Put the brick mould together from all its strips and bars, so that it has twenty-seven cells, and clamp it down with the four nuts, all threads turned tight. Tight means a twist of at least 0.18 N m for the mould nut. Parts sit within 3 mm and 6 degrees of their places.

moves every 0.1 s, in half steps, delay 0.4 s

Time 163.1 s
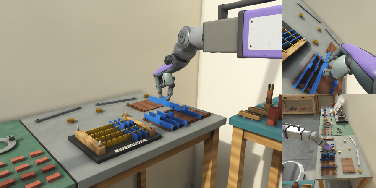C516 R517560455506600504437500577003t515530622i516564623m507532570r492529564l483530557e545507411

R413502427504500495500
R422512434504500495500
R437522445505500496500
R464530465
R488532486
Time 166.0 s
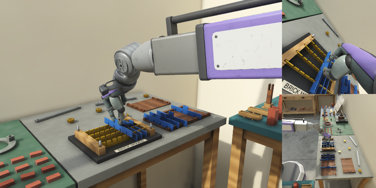C516 R480569425515598513436499576002t516532622i516566623m507532570r492529564l483530557e511516383

R502508501
R502504501
hold
R503498500
hold
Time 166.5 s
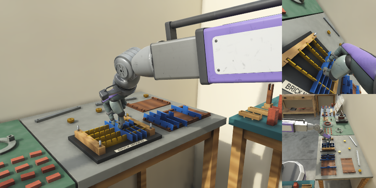C516 R480572425515598513436499576002t516532622i516566623m507532570r492529564l483530557e511518383

hold
Rt501507498i501493499r500500499l500501500
R503496500t500501500i499500500r500500501l500500501
Rt500499500i500501500r499500500l500499500
Rr500500499l500499500
Rt500499500i500501500r500500499
Ri500501500
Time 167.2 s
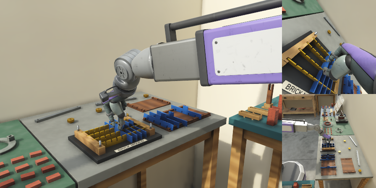C516 R480573425515598513436499576002t516532622i516566623m507532570r492529564l483531557e511519383

Rt500496500i500504500
hold
Rt500495500i500503500m500500503r500500503l501500502
Rm500502506r499501506l500501508
Rm500501507l500501507
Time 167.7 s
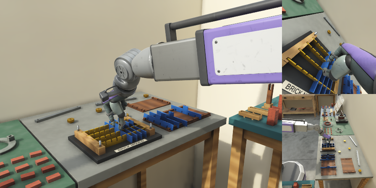C516 R480573425515598513436499576005t516530622i515568623m507532570r492529564l482530557e511518383

R503496500m500503511l500502510
R504484501t499499500r500501503
R508470503m500502505r500501503
R526462519496500502500t500498500i500501500m500501503r500501503
R549466537494500505500t500498500r500501503l500501502
